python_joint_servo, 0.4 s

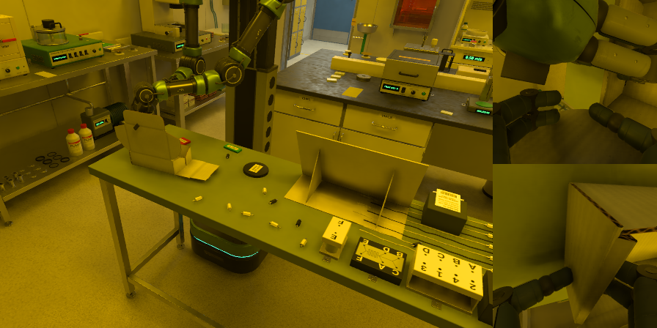R joints -3 -5 90 -22 -59 -86, 518 -187 877, 34 38 -86, -31 91 28, 3, tips 0 -9 126, 12 12 130, -12 10 130. L joints -37 28 60 -2 -82 -46, 555 -201 954, 16 -65 -74, -4 74 -67, 29, tips 0 24 129, 12 -23 130, -12 -23 130. Torso joints 793. Base. Camera 1391 813 1608, -75 -41 -52, -50 87 4
right.servo_j([-0.044, -0.094, 1.577, -0.376, -1.031, -1.509])
right.gripper.move(0.003)
right.move_thumb(0.000, -0.009, 0.126)
right.move_index(0.012, 0.012, 0.130)
right.move_middle(-0.012, 0.010, 0.130)
left.servo_j([-0.640, 0.483, 1.041, -0.041, -1.430, -0.796])
left.gripper.move(0.029)
left.move_thumb(0.000, 0.024, 0.129)
left.move_index(0.012, -0.023, 0.130)
left.move_middle(-0.012, -0.023, 0.130)
torso.move(0.793)
base.move(0.000, 0.000, 0.000)

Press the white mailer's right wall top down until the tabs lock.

right.servo_j([-0.042, -0.093, 1.575, -0.371, -1.030, -1.512])
right.gripper.move(0.000)
right.move_thumb(0.000, 0.001, 0.120)
right.move_index(0.012, 0.004, 0.125)
right.move_middle(-0.012, -0.004, 0.121)
left.servo_j([-0.651, 0.510, 0.920, -0.051, -1.331, -0.779])
left.gripper.move(0.030)
left.move_index(0.012, -0.023, 0.131)
left.move_middle(-0.012, -0.023, 0.131)
